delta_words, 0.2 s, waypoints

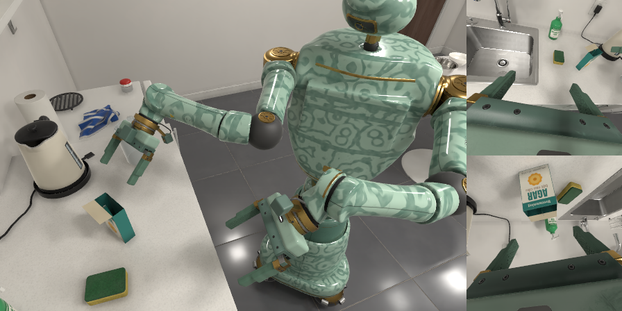R -303 525 529, -51 62 -60, 77 2 -63, 110. L 8 496 283, -81 57 -17, -20 0 98, 110. Camera 745, 0 67 74, 100 1 0

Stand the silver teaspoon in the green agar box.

R right 6 up 20 away 7 tipaway 0 L right 0 tipaway 0 open 1
